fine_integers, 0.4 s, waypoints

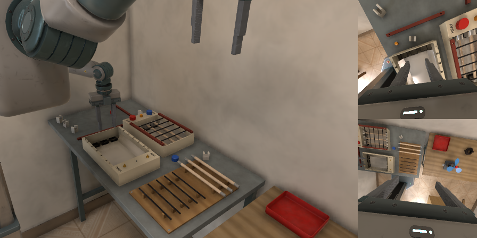R 434 -289 584, 0 0 -100, 0 -100 0, 128. L 401 285 103, 1 0 -100, 98 -19 1, 53. Base. Camera -103 -767 725, 60 66 -45, 76 -65 5
43444,-28926,58404,-31406,0,28,12800,40064,28510,10323,24174,19979,31,5282,0,0,0

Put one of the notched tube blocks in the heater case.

43461,-28912,58402,-31415,0,27,12800,40734,36612,7614,25857,17876,49,4582,0,-2,-4
